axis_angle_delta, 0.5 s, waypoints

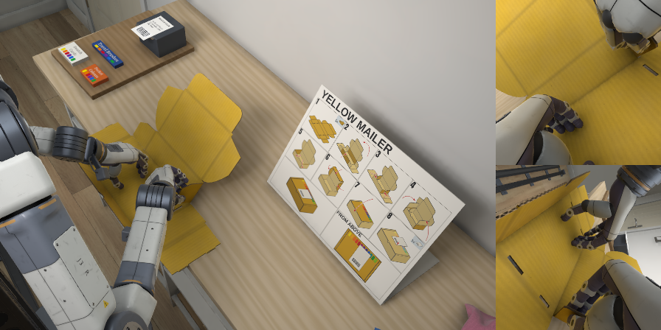R 373 -112 918, 56 1 -83, -2 100 0, 0, tips 12 33 123, 21 46 124, 5 47 124, -12 47 122, -28 49 109. L 315 33 877, 1 -1 -100, -100 -5 -1, 48, tips 15 -17 123, 21 -79 125, 4 -82 124, -12 -87 122, -28 -89 109. Base. Camera 72 -798 1907, 38 51 -77, 80 -60 0

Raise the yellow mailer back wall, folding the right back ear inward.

right position: -1.7 2.1 -2.3; rotation: 0.00 0.06 -1.00 23.1; thumb: 0.8 2.4 -0.9; index: -0.2 -1.2 -0.6; middle: 0.0 -0.5 -0.3; ring: 0.1 -0.2 -0.2; little: 0.1 -0.1 0.0
left position: -0.3 0.2 -1.4; rotation: 0.56 0.83 0.00 1.4; gripper: 6.2; thumb: 0.0 0.9 0.1; index: 0.0 -0.6 0.1; middle: 0.0 -0.3 0.1; ring: 0.0 0.0 0.0; little: 0.0 0.0 0.0
base: 0.0 0.0 0.0
